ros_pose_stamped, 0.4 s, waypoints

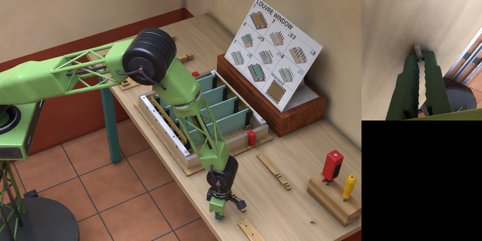R 863 -261 -10, 0 0 -100, -32 -95 0, 10. Base. Camera 754 -1352 1493, -2 73 -69, 100 1 -1
pose: {position: {x: 0.8630, y: -0.2615, z: -0.0099}, orientation: {x: 0.986, y: -0.165, z: -0.001, w: 0.002}}
gripper: {position: 0.0097}
base: {forward: 0.0000, left: 0.0000, turn_left: 0.000}

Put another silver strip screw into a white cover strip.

pose: {position: {x: 0.8629, y: -0.2616, z: 0.1316}, orientation: {x: 0.986, y: -0.165, z: 0.000, w: 0.002}}
gripper: {position: 0.0000}
